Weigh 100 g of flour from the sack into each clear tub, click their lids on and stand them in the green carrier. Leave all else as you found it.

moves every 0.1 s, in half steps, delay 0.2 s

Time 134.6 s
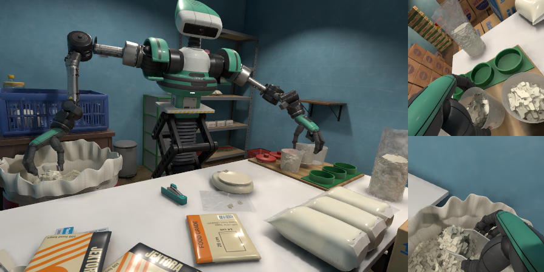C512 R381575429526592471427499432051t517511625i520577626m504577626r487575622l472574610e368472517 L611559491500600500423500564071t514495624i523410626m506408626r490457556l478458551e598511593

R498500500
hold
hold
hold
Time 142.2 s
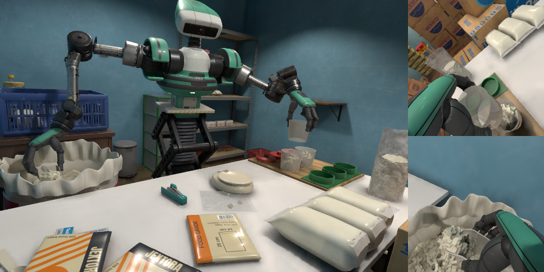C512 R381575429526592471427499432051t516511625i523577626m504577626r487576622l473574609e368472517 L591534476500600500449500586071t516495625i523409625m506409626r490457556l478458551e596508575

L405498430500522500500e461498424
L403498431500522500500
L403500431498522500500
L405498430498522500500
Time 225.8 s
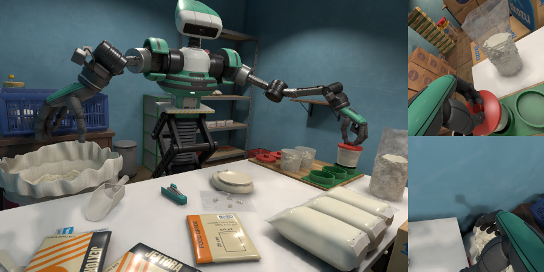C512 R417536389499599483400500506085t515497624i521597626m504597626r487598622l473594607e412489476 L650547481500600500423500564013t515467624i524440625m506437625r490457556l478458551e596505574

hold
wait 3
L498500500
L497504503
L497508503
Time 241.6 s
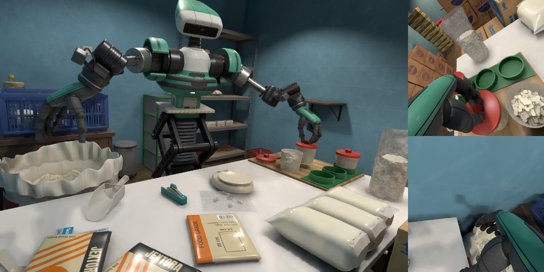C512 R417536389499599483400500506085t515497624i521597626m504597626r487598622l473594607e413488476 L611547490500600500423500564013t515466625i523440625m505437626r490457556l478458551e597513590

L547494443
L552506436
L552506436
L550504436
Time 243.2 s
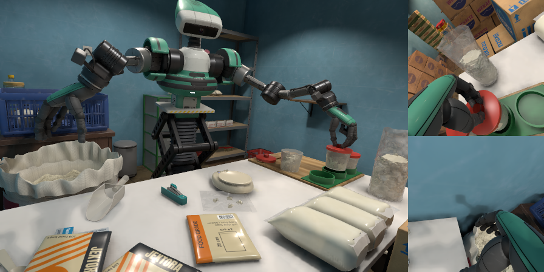C512 R417536389499599483400500506085t515497624i521597626m504597626r487598622l473594607e413488476 L630546466500600500423500564013t515466625i523440625m505437626r490457556l478458551e590508564

L498502502
L498504502
L500508502
L500508500
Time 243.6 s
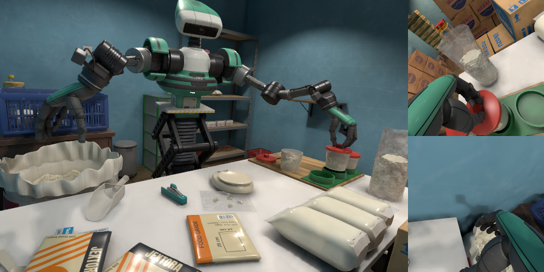C512 R417536389499599483400500506085t515497624i521597626m504597626r487598622l473594607e413488476 L630547467500600500423500564013t515466625i523440625m505437626r490457556l478458551e590508564

L498510500
L498510500
L500512502
L500512502
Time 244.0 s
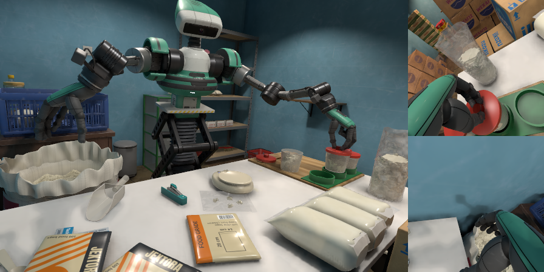C512 R417536389499599483400500506085t515497624i521597626m504597626r487598622l473594607e413488476 L630549467500600500423500564013t515466625i523440625m505437626r490457556l478458551e590509565

L500510500
L500510500t501474489m500514493
L500508500
L498508500
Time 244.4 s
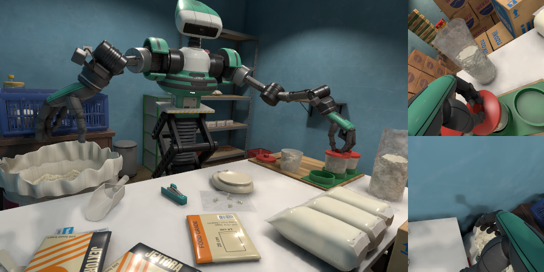C512 R417536389499599483400500506085t515497624i521597626m504597626r487598622l473594607e413488476 L631551467500600500423500564013t515466625i523440625m505437626r490457556l478458551e590510565

L498508500
L500508500
L500506500
L500504500
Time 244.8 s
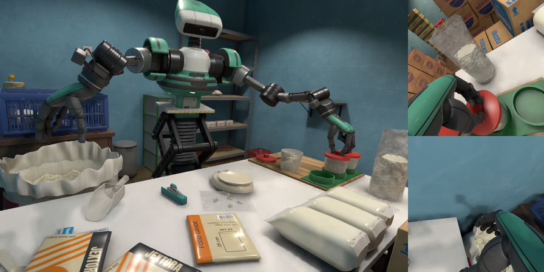C512 R417536389499599483400500506085t515497624i521597626m504597626r487598622l473594607e413488476 L630554467500600500423500564013t515466625i523440625m506437625r490457556l478458551e589510565

L500506502
L500506502
L500498500
hold
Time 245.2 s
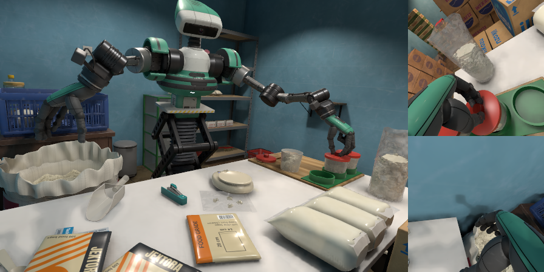C512 R417536389499599483400500506085t515497624i521597626m504597626r487598622l473594607e413488476 L630554467501600500423501564013t515466624i523440625m506437625r490457556l478458551e589511565

hold
hold
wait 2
Lt501479492i499509496m500511495
Lt500492498i500503499m500504499
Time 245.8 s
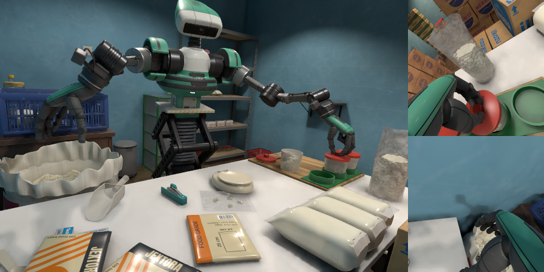C512 R417536389499599483400500506085t515497624i521597626m504597626r487598622l473594607e413488476 L630554467500600500423500564013t515467624i524440625m506437626r490457556l478458551e589511565

Lt500501500i500499500m500499500
Lt500501500i499499500m500499500
Lt500501500i499498500m500498500
Lt500502500i500498500m500498500
Lt500505499i500495500m500495499r500501501l500500501
Lt500506499r500502504l501502503
Lt500504500m500499500r500501503l501503504
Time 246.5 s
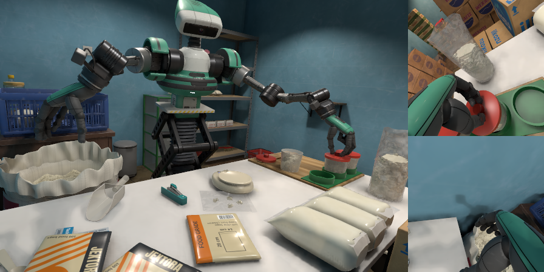C512 R417536389499599483400500506085t515497624i521597626m504597626r487598622l473594607e413488476 L630554466501600500423500564019t514469625i523437625m506434626r490457556l478458551e589511565

Lt501501500r500501506l501503504
Lt501502500i500496500m501499500
L500488502t501508500i500491500m501493500l500500502
L498472502t500511500i500488500m500489500r500500502l500500502
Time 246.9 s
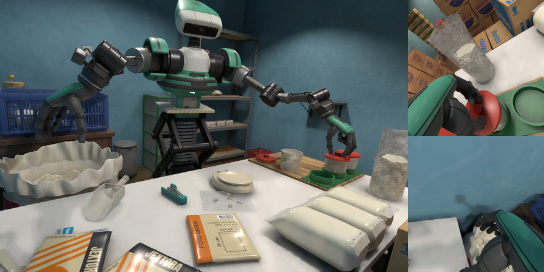C512 R417536389499599483400500506085t515497624i521597626m504597626r487598622l473594607e413488476 L630554466501600500423500564027t515474624i523433625m506432625r490459562l479462556e589511565

L489454506r500500502
L476448513r500500502l501500502
L449462531m500499500
L424484547r500501501l500499501
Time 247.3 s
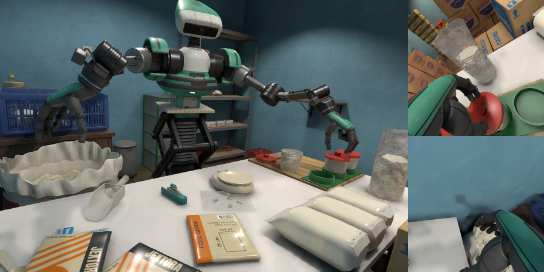C512 R417536389499599483400500506085t515497624i521597626m504597626r487598622l473594607e413488476 L630549467501600500423501564047t515484624i523422625m506422625r490459564l479462558e590510565

L408498557
L404500557500500502500
L404502557e509516549
L404502557
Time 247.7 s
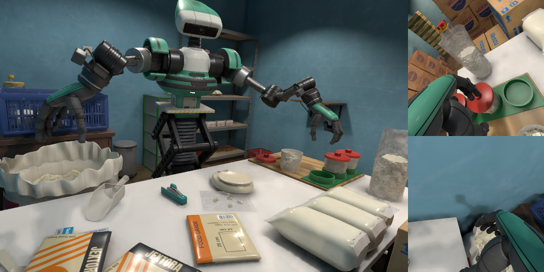C512 R417536389499599483400500506085t515497624i521597626m504597626r487598622l473594607e413488476 L614544476501600499423501564050t515486624i523420625m506421625r490460566l479461559e593514577

L402502558
L402502558
L406506557
L413514553
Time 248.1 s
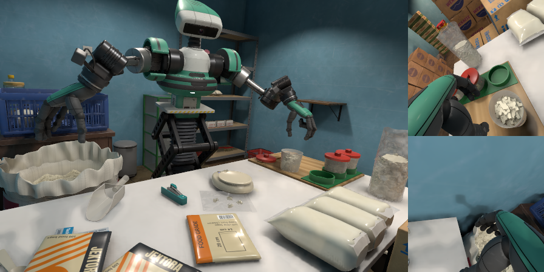C512 R417536389499599483400500506085t515497624i521597626m504597626r487598622l473594607e413489476 L594544487501600499423501564050t515486624i523420625m506421625r490460566l479461559e593518585

L430530546
L448550536
L467568528e492514528
L480574521e494512528
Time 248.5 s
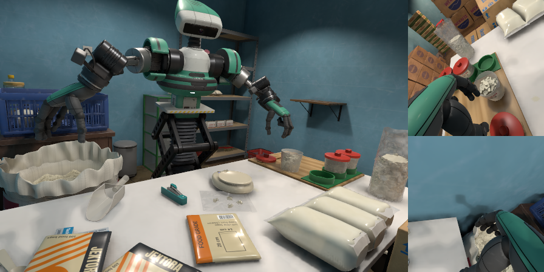C512 R417536389499599483400500506085t515497624i521597626m504597626r487598622l473594607e413489476 L579547496501600499423501564050t515486624i523420625m506421625r490460566l479461559e592521589

L489560515
L492542510
L497520505
hold
